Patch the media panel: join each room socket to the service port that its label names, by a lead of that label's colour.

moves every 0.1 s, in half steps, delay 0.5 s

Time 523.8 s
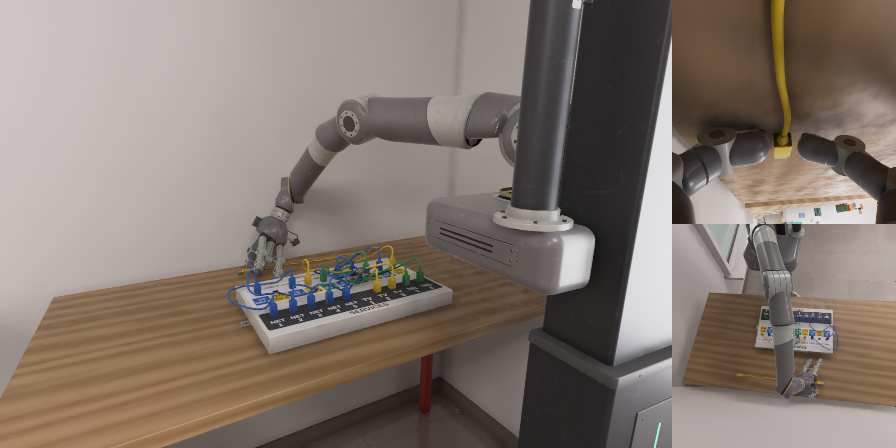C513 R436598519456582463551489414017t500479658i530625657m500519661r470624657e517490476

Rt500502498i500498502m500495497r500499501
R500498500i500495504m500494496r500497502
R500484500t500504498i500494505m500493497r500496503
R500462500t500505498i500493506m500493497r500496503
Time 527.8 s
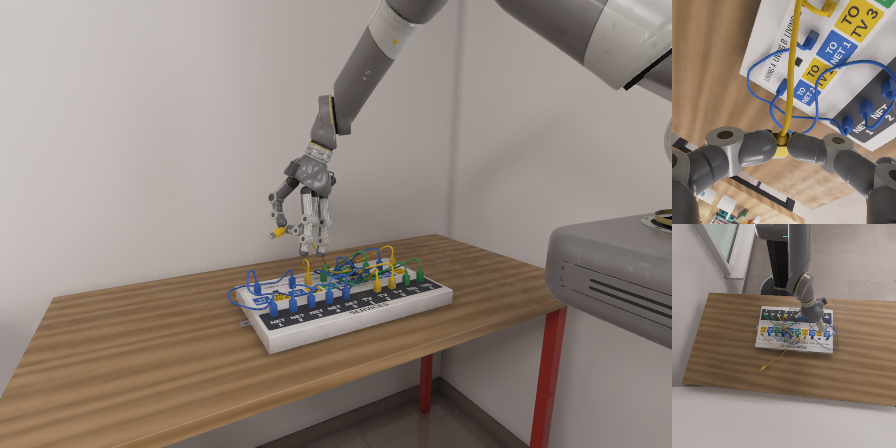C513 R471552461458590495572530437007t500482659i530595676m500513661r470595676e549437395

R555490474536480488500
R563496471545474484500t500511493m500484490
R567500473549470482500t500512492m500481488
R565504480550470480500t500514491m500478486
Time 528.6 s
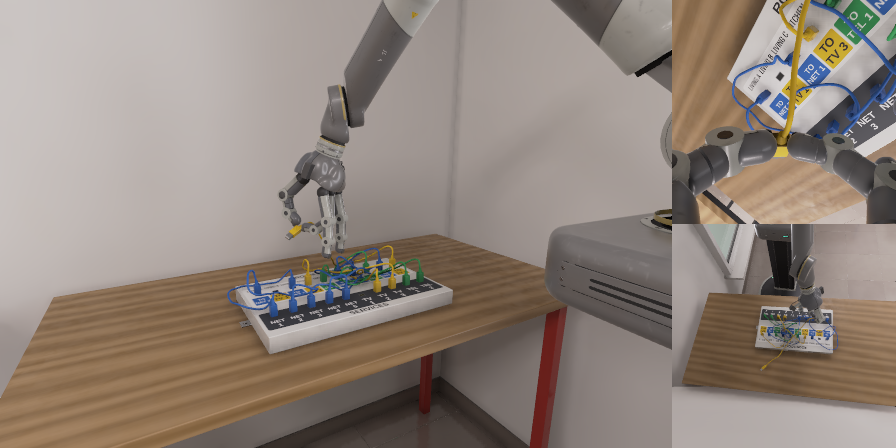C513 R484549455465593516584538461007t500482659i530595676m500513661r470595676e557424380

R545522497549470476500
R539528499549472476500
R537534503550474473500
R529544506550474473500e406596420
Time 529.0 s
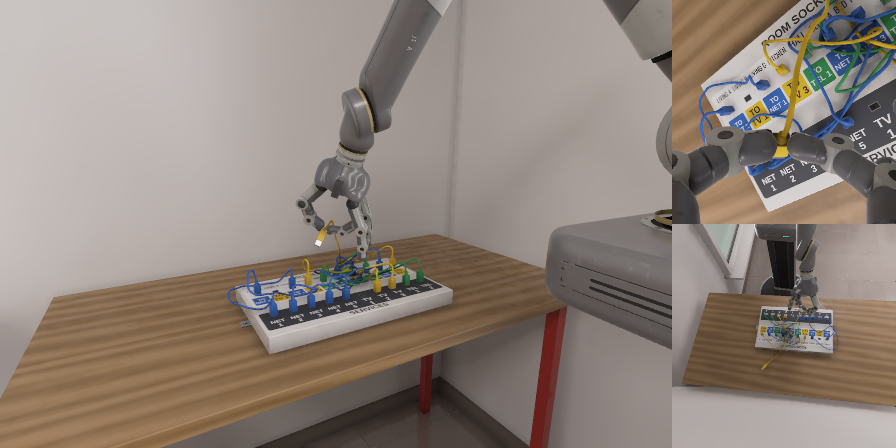C513 R498551452472586542594533496007t500482659i530595676m500512661r470595676e558420367

R523554508548476474500e410608445
R519562509542482476500e415618459
R512564506533486481500e426624458
R504554502522492489500
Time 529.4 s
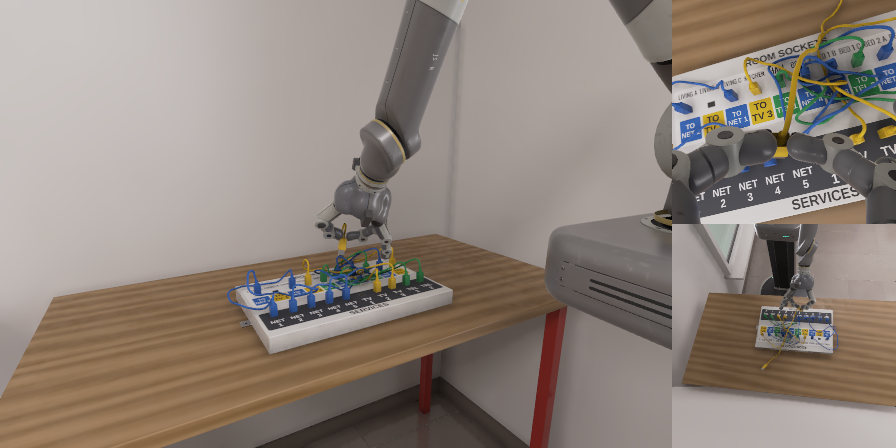C513 R508557452474570567595507529007t500482659i530595676m500512661r470595676e544429350

R503538500512496493500t500517488i500499500m500474483r500499500
R504520502t500515489i500498501m500477485r500498501
R500508500t500512492i500496501m500482489r500495502
Rt500510494m500484491r500497501
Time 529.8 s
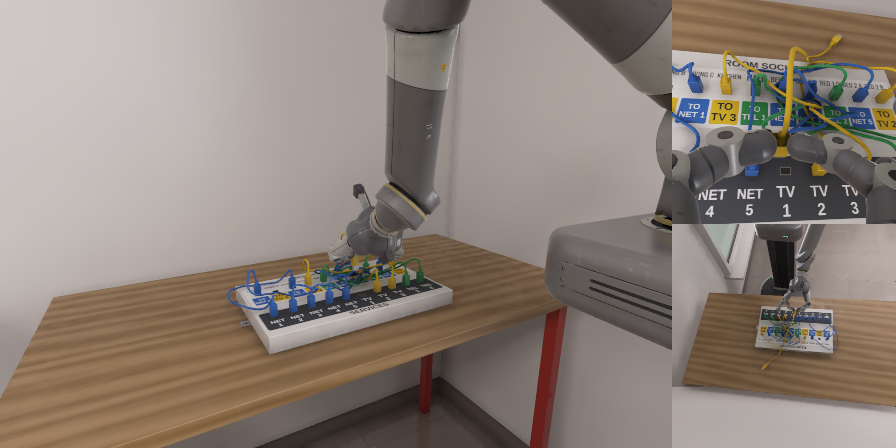C513 R512568454474553580590483541007t500482659i530595676m500512661r470595676e527453340

Ri500499500r500499500
Ri500503499r500504499
Ri500515493r500516492
Ri500517491r500517491
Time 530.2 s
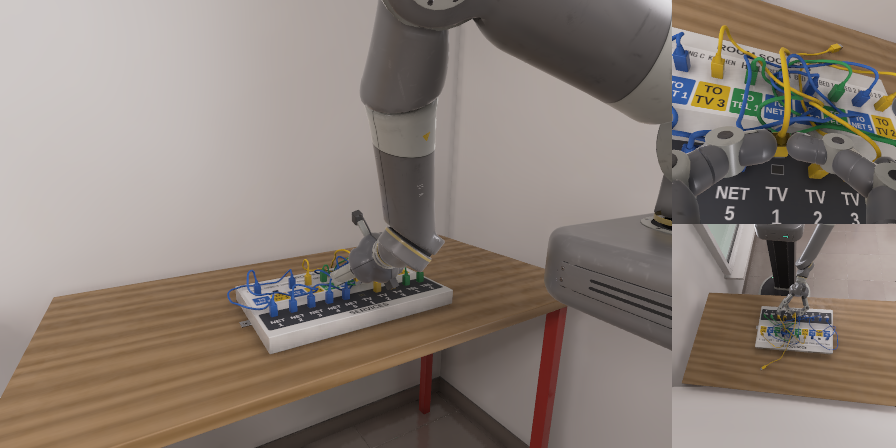C513 R512575454473548584587475542007t500482659i530594677m500512661r470594677e522463337

Ri500517491r500517490
Ri500516489r500516489
Ri500516489r500515488
Ri500514488r500513490
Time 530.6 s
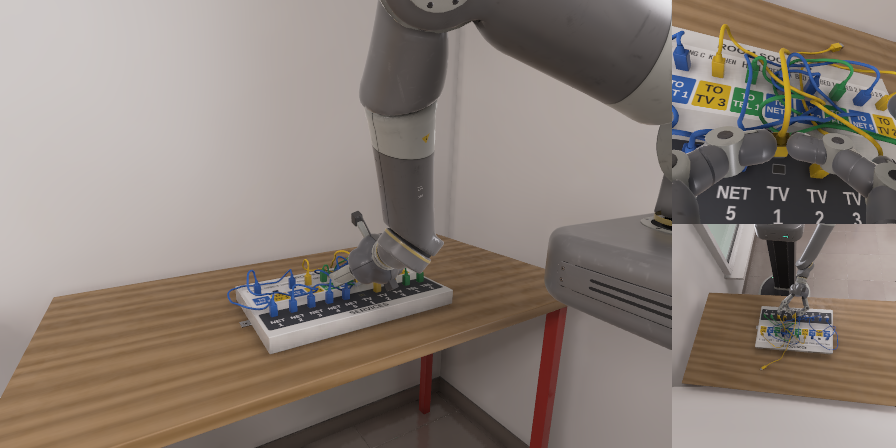C513 R512575454473548584587475542007t500482659i530595676m500512661r470597675e523463337

hold
Rr500504496
hold
hold
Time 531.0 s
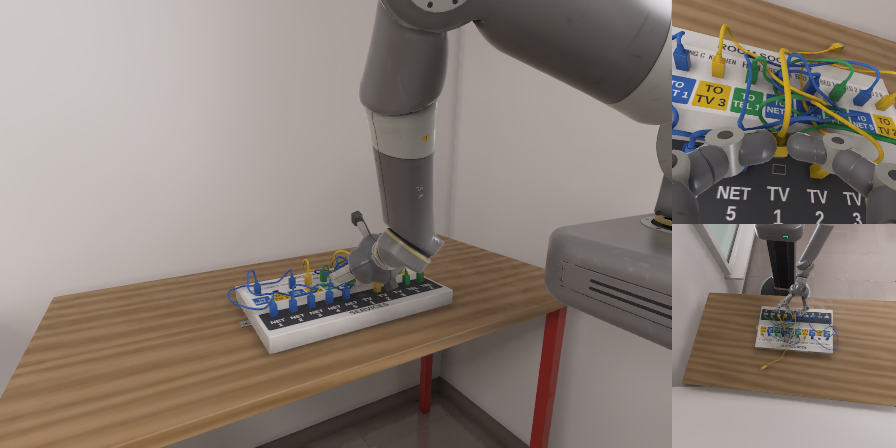C513 R512575454473548584587475542007t500482659i530614665m500512661r470615664e523462337

R508510497502504499500
R512522496502508496500
R510522497
R507518502
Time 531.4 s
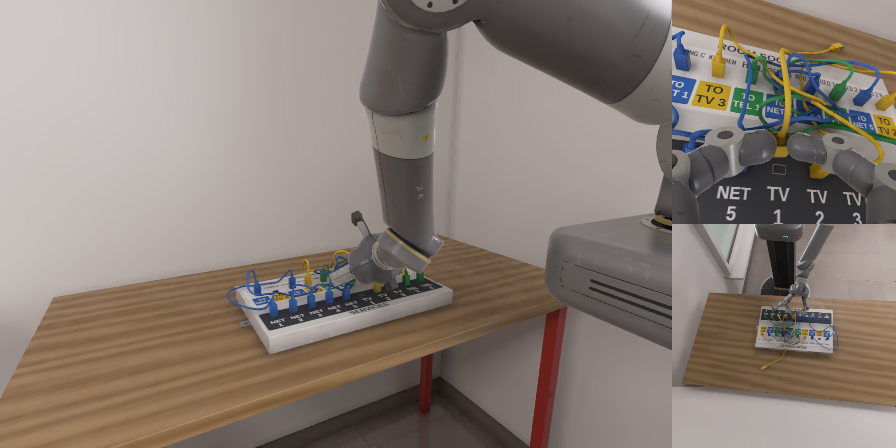C513 R512575454473548584587475542007t500482659i530621660m500512661r470623658e523462337

R505514504
R501510502
hold
hold
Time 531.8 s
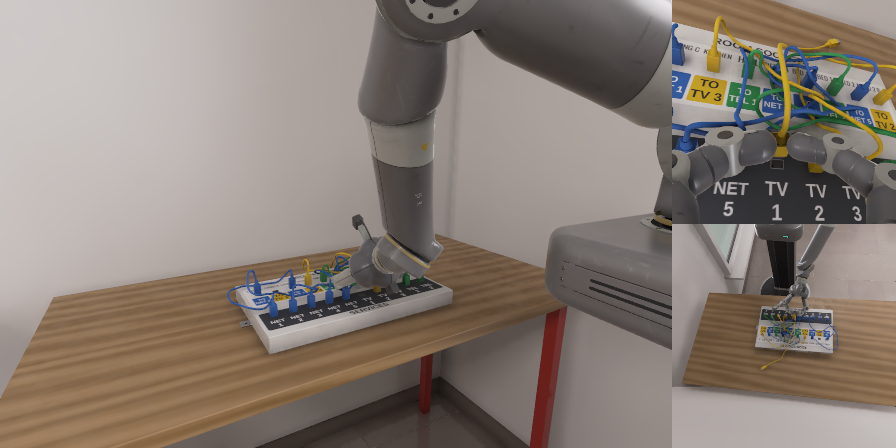C513 R514578453477548585588474539007t500482659i530621660m500512661r470621660e521467335

hold
R500502500
R497504500
R497506500
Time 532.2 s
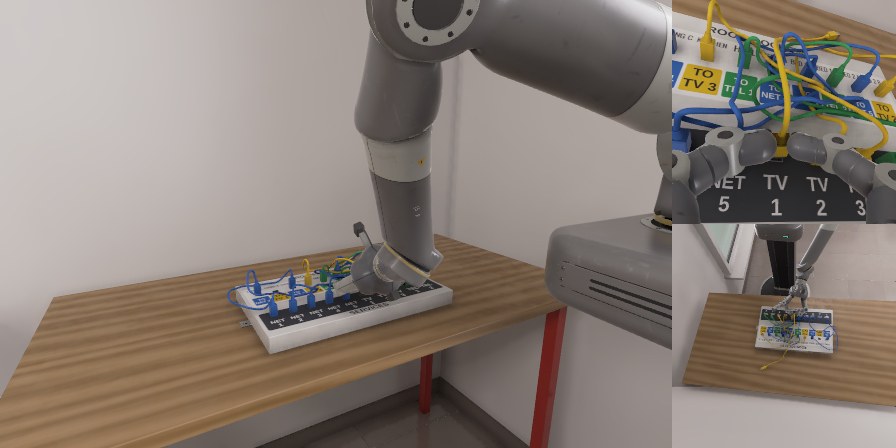C513 R514580454477548585588474539007t500482659i530621660m500512661r470621660e520469335

R500504500498500501500
R504504505490500510500
R509504508483500520500
R512504509481500524500
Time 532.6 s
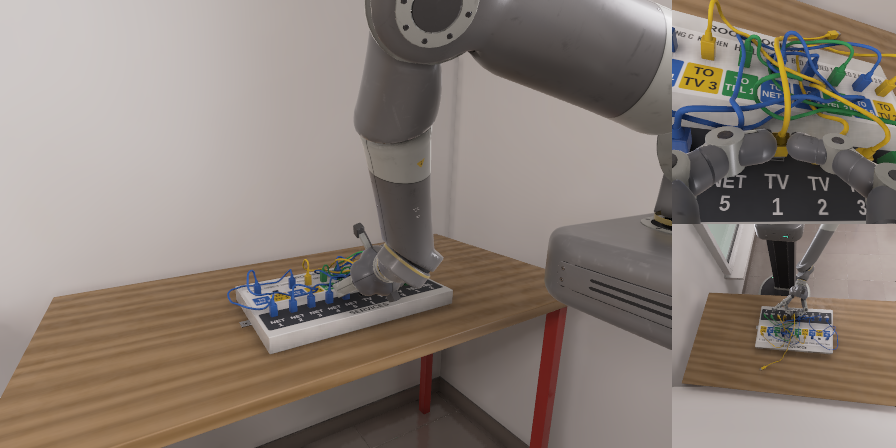C513 R514581454477548585588474539007t500482659i530621660m500512661r470621660e520469335

R510506507484500522500
R506506505490500513500
hold
hold
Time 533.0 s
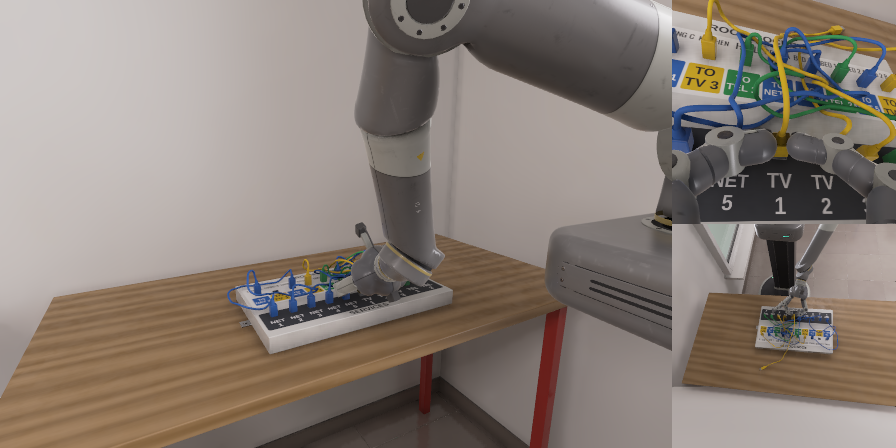C513 R515581454473551582590483540007t500482659i530621660m500512661r470621660e521464344

hold
R501508502497500502500e496508505
R501512504496500505500e496508511
R499512506498500501500e496510511
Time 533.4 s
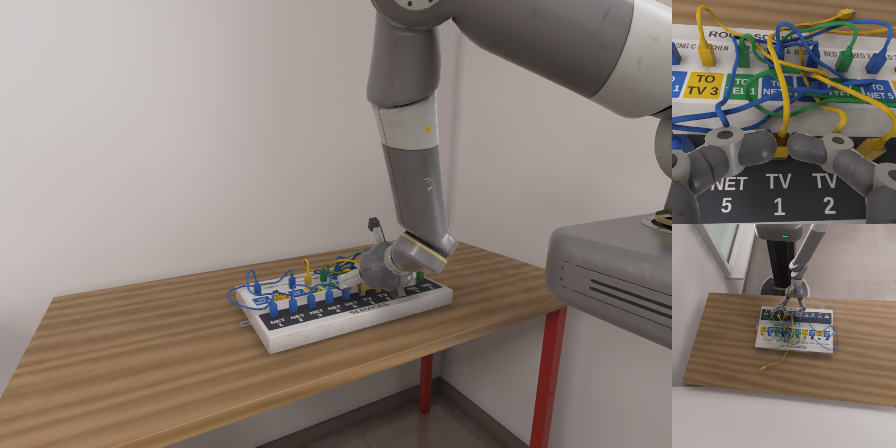C513 R516581455468554578591496541007t500482659i530621660m500512661r470621660e523458355

R499514506500500497500i500506495r500506495
R498518507
R498522507
R498526507i500504496r500504496
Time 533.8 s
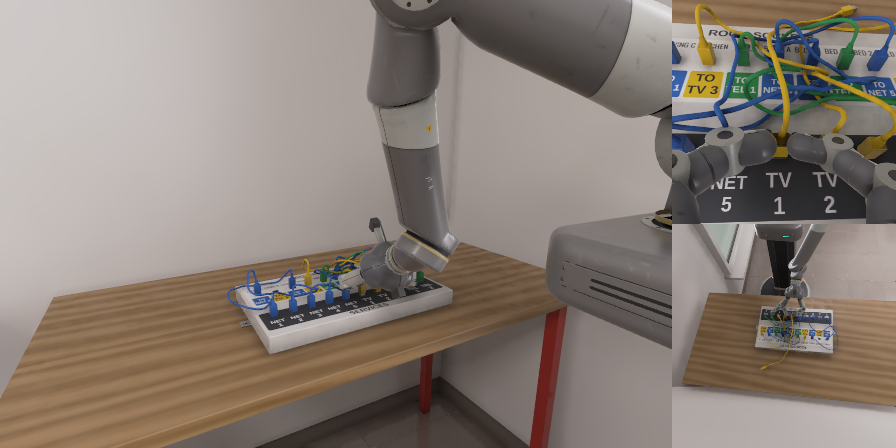C513 R516582455467555577591498541007t500482659i530621660m500512661r470621660e523459356

R496526508
R496526508501502492500
R493522508503504490500
R494524509499504496500
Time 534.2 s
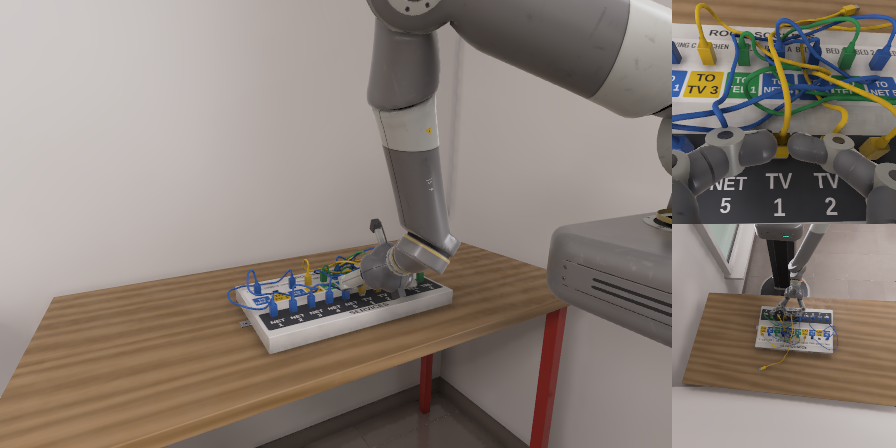C513 R516583455466554577591498542007t500483658i530624658m500513661r470624657e522459357

R497524510497502500500
R497524510
R497524510500504497500
hold
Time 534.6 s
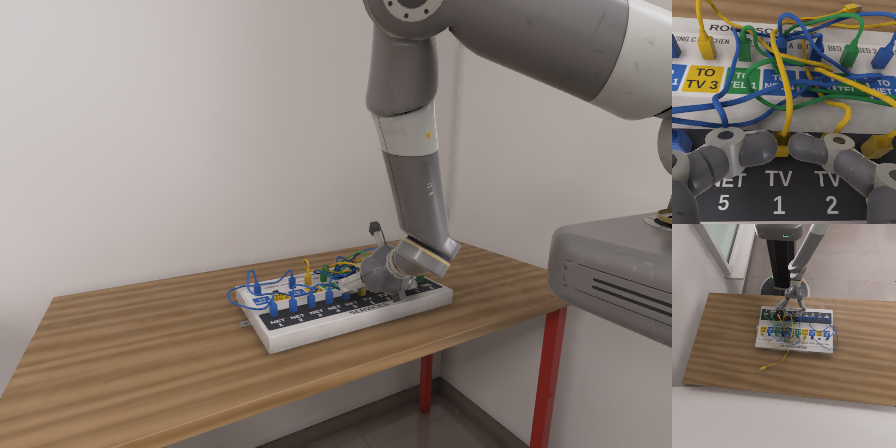C513 R516584455467554577591495542007t500483658i530624657m500513661r470624658e522461355

hold
R498514507t500494501i500502498m500508499r500502498
R500506503t500492501m500510498
R500504503t500491501i500502497m500511498
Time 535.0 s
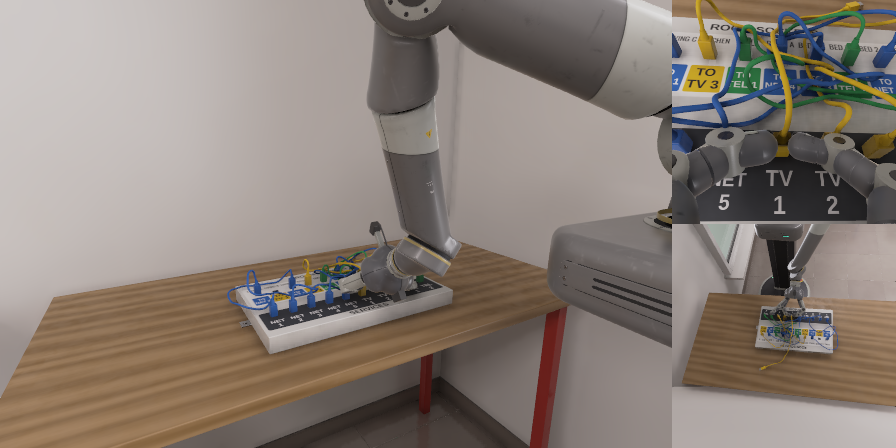C513 R516584455466555576590497543007t500483658i530624657m500513661r470624658e522460357

R497502502i500503497m500506500r500502498
R497502502t500493501i500504496m500500501
R498502504i500505495
R496498505501492502500t500495502i500504495
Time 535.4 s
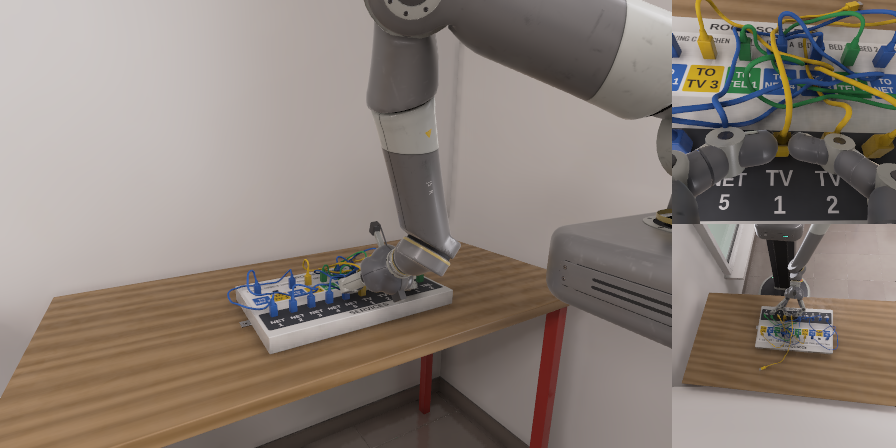C513 R516584455467555576591496542015t500480657i530624658m500519659r470624658e522459357

R496496508502482503500i500504495e500504527
R497494510502478503500t500497503i500503496m500499500
R496492508504478502500t500499502
R498494507501484502500t500502500i500504497r500501499
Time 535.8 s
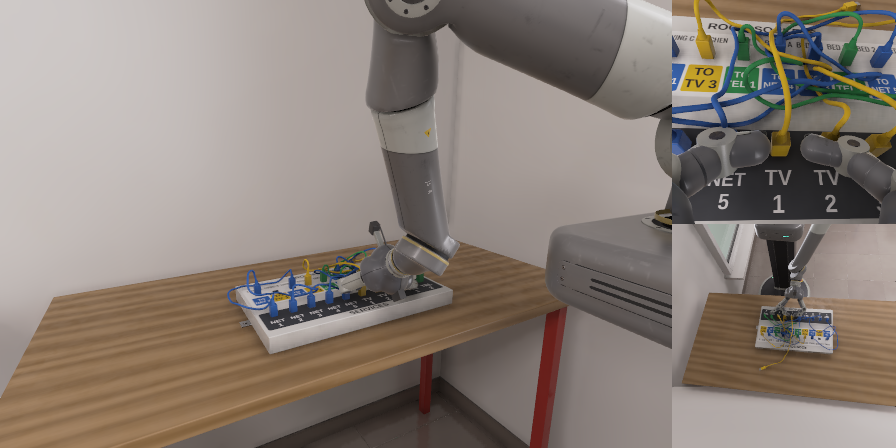C513 R516583455467555576590496543022t500476656i530624657m500522660r470623658e522459356

Rt500504499r500501499
Rt500504499i500502498m500500501r500499501
Ri500499500
Rt500504500i500499501m500496501r500500499
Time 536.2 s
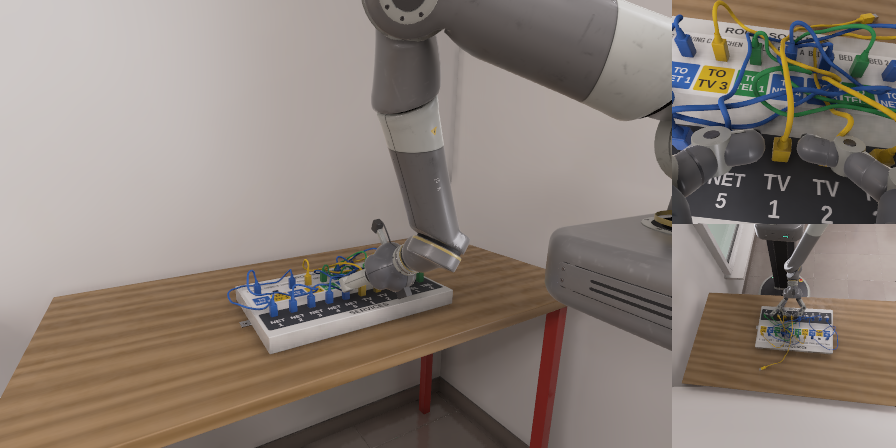C513 R516582456456553572584496554024t500473659i530623658m500520659r470624657e523460362

R494498512t500505500m500495500
R494496515m500495500
R491496514t500504500m500494500r500501499
Rt500504500
